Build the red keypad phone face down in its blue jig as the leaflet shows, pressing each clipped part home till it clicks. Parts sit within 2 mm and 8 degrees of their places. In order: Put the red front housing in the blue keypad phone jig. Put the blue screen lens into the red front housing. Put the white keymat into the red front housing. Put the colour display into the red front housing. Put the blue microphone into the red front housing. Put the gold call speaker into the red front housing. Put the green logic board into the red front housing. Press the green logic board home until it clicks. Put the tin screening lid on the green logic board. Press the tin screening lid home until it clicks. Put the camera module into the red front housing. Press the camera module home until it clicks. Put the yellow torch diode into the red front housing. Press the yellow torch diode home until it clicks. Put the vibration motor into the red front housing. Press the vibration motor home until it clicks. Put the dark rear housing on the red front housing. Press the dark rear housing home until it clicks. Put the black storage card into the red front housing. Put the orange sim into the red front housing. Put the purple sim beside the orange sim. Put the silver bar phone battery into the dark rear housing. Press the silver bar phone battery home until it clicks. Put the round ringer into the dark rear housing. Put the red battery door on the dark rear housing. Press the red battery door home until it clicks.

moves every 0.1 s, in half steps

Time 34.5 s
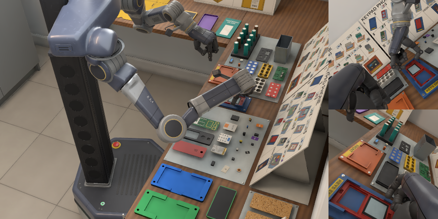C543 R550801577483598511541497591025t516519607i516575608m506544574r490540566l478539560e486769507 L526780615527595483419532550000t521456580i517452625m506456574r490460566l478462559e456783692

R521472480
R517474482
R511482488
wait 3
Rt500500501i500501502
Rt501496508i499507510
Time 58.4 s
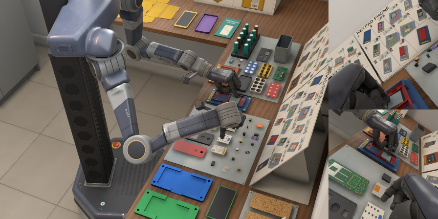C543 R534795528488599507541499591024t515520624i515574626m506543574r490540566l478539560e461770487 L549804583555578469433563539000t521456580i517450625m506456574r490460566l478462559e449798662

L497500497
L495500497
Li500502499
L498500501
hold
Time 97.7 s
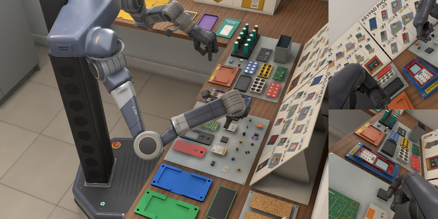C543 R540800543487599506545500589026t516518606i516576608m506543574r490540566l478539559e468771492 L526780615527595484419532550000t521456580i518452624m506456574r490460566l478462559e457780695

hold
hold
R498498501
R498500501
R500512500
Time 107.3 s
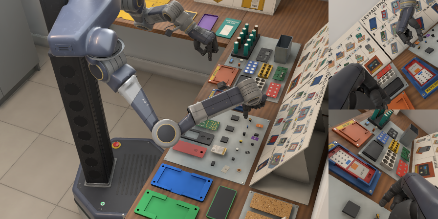C543 R557797552495600503543499590010t515527625i515562626m507543574r490540566l479539559e482765498 L526780615527595484419532550000t521456580i518452624m506456574r490460566l478462559e457781695

R504498469499500496500t500502500i500499500
R504500469499500496500t500503499i500497499
R504500469498500494500t501509498i501494498m500500498r500500498l500501499
R502498470t500501500i500501500m499500500r501500500l500500501
R502498470499500496500t500503499i500497499m500500499r500500499l500500499
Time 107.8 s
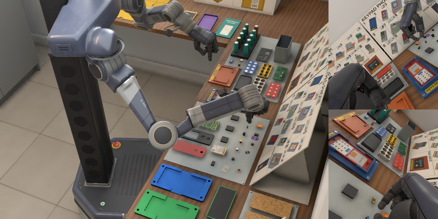C543 R559797544499600502543499590001t515534623i516556624m506543573r490540565l479539559e480764495 L526780615527595484419532549000t521456580i518452624m506456574r490460566l478462559e457780695

R503498478t499498501i499505501m500500501r500500501l500500501
R501500489t500500501
hold
hold
hold
hold
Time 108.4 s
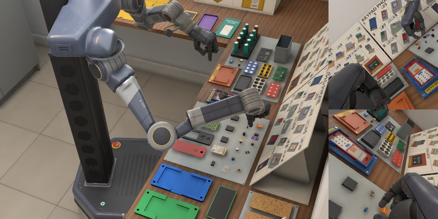C543 R560797540500600501543499590004t515532625i516561625m506543574r490540566l479539560e480764495 L526780615527595484419532550000t521456580i518452624m506456574r490460566l478462559e457780695

R489510506499498498500
R482522508
R482524508
R487518506500498500500
R492518503
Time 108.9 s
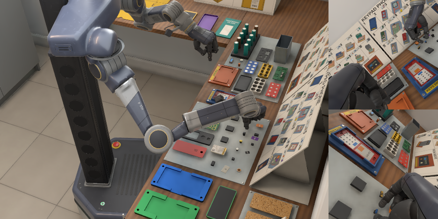C543 R556802542501600501541499591004t515533625i516561625m506543574r490540566l479539560e477767495 L526780615527595484419532550000t521456580i518452624m506456574r490460566l478462559e457780695

R496516501
R498508501
hold
hold
Rt500505500i500497501
Rt500506500
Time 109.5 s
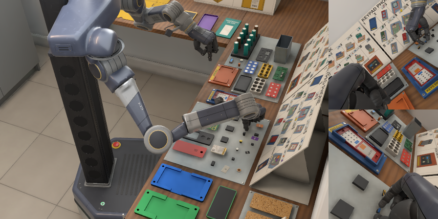C543 R556804542500600501541499591002t515534625i515560626m506543574r490540566l479539560e476768496 L526780615527595484419532550000t521456580i518452624m506456574r490460566l478462559e457780695

Rt500506500i501495500
Rt500505500i501493500
Rt500502499i501496499
Ri500496499m500500499r500500499l500500499
Ri500497498
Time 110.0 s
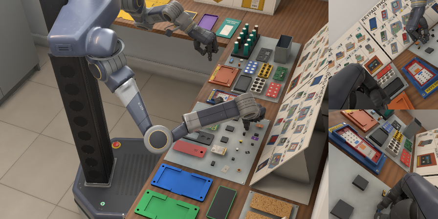C543 R556804542501600501541499591000t515535625i516555626m506543574r490540565l478539559e476768496 L526780615527595484419532550000t521456580i518452624m506456574r490460566l478462559e457780695

Rt501503499i500499499m500500498r500500498l500500498
hold
hold
R497490499
R496480501e504488492
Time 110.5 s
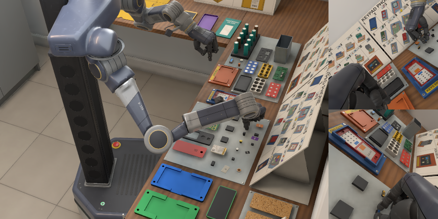C543 R556803542500600501541499591000t515535625i516554626m506543572r490540564l478539558e476768496 L526780615527595484419532549000t521456580i518452624m506456574r490460566l478462559e457780695

R492472509
R486468522
R472478548
R459492571
R450498584
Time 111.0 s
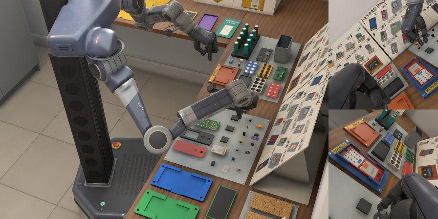C543 R549798554501600501541499591000t515535625i516554626m506543572r490540564l478539558e476769496 L526780615527595484419532550000t521456580i518452624m506456574r490460566l478462559e457780695

R448500589e496518514
R446502590e501516515
R445502588e505516520
R447500588
R452502582
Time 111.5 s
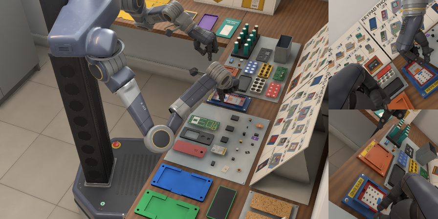C543 R535798578501600501541499591000t515535625i516554626m506543572r490540564l478539558e476773501 L526780615527595484419532550000t521456580i518452624m506456574r490460566l478462559e458781695

R460504564
R471506546
R485504524
R494502506
R497500499
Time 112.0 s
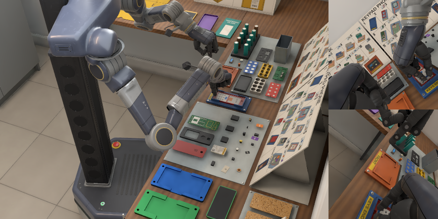C543 R530800587500600501541499591000t515535625i516554626m506543572r490540564l478539558e477776505 L526780615527595484419532550000t521456580i518452624m506456574r490460566l478462559e458781695

hold
R498500501500502500500
R500506500500508500500
R501510502498512501500
hold
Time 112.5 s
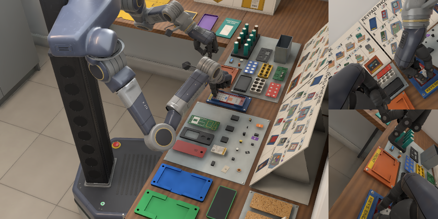C543 R531801587500600500546500589000t515535625i516554626m506543572r490540564l478539558e476777505 L526780615527595484419532549000t521456580i518452624m506456574r490460566l478462559e458781695

R498502501500504500500
R498500501
hold
Rt501503499
Rt500501500
